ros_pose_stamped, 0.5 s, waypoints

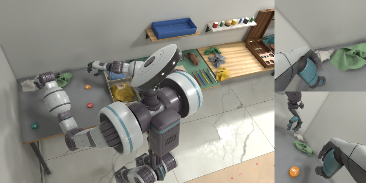R 769 -58 119, 39 23 -89, 77 46 45, 30, tips 21 33 153, 30 83 154, 6 83 154. L 828 313 96, 1 -1 -100, -95 -31 -1, 42, tips 21 -27 153, 30 -89 154, 6 -89 155. Base. Camera -381 511 1531, 45 -42 -78, -58 -81 10
right_pose: {position: {x: 0.7692, y: -0.0577, z: 0.1194}, orientation: {x: 0.480, y: 0.846, z: 0.200, w: 0.118}}
right_gripper: {position: 0.0301}
right_thumb: {thumb_x: 0.0214, thumb_y: 0.0328, thumb_z: 0.1529}
right_index: {index_x: 0.0297, index_y: 0.0835, index_z: 0.1540}
right_middle: {middle_x: 0.0059, middle_y: 0.0832, middle_z: 0.1543}
left_pose: {position: {x: 0.8275, y: 0.3132, z: 0.0958}, orientation: {x: -0.809, y: 0.588, z: -0.004, w: 0.000}}
left_gripper: {position: 0.0418}
left_thumb: {thumb_x: 0.0211, thumb_y: -0.0270, thumb_z: 0.1530}
left_index: {index_x: 0.0303, index_y: -0.0892, index_z: 0.1542}
left_middle: {middle_x: 0.0058, middle_y: -0.0891, middle_z: 0.1547}
base: {forward: 0.0000, left: 0.0000, turn_left: 0.000}

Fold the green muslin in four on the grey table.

right_pose: {position: {x: 0.7858, y: 0.0030, z: 0.0984}, orientation: {x: 0.540, y: 0.799, z: 0.220, w: 0.146}}
right_thumb: {thumb_x: 0.0215, thumb_y: 0.0327, thumb_z: 0.1529}
right_middle: {middle_x: 0.0059, middle_y: 0.0833, middle_z: 0.1543}
left_pose: {position: {x: 0.8917, y: 0.2831, z: 0.0806}, orientation: {x: -0.873, y: 0.487, z: 0.004, w: 0.003}}
left_gripper: {position: 0.0420}
left_thumb: {thumb_x: 0.0212, thumb_y: -0.0267, thumb_z: 0.1531}
left_index: {index_x: 0.0302, index_y: -0.0893, index_z: 0.1541}
left_middle: {middle_x: 0.0058, middle_y: -0.0891, middle_z: 0.1546}
base: {forward: -0.0001, left: 0.0001, turn_left: 0.000}
